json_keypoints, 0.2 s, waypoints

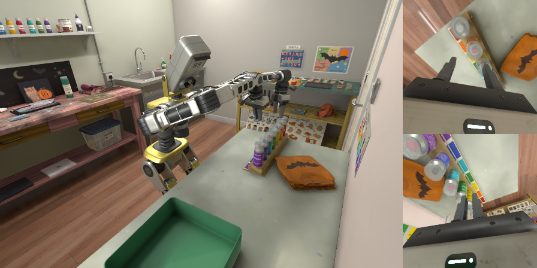R 405 182 225, 9 25 -96, -96 29 -1, 12. L 459 358 198, -1 0 -100, 68 -74 0, 61. Base. Camera 718 -777 632, -51 73 -45, 83 56 -4
{"right": {"points": [394.7, 152.3, 340.5, 420.5, 177.7, 225.1, 390.0, 187.1, 224.7]}, "left": {"points": [460.0, 357.9, 317.6, 486.7, 327.7, 197.5, 431.6, 387.6, 197.8]}, "base": [0.0, 0.0, 0.000]}

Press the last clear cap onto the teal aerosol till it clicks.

{"right": {"points": [390.3, 152.7, 342.4, 415.6, 178.1, 226.7, 385.0, 187.4, 226.5]}, "left": {"points": [460.1, 358.0, 317.0, 486.8, 327.9, 196.8, 431.7, 387.7, 197.1]}, "base": [-0.1, 0.0, 0.000]}
